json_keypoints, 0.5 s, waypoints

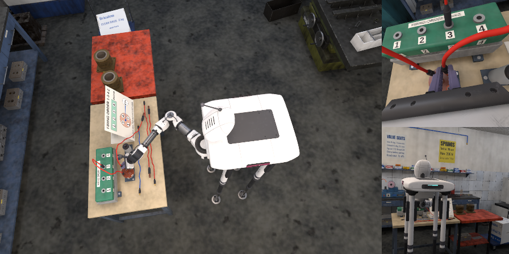R 855 -26 149, 67 8 -74, 10 -99 -1, 14. Base. Camera 352 579 2018, -2 -42 -91, -99 12 -3
{"arm": {"points": [774.9, -35.2, 237.9, 852.9, -8.8, 148.9, 856.5, -42.8, 148.6]}, "base": [0.0, 0.0, 0.000]}

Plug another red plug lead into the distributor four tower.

{"arm": {"points": [777.0, -35.5, 225.0, 856.3, -15.6, 136.6, 858.4, -35.5, 136.2]}, "base": [0.1, 0.0, 0.000]}
